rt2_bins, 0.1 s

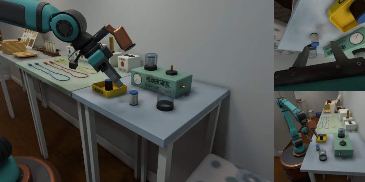R 391 -410 86, 44 -43 -79, 71 71 1, 62. Camera -52 -805 275, 76 54 -36, 58 -81 1

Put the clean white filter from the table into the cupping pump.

0 129 124 125 128 128 128 112
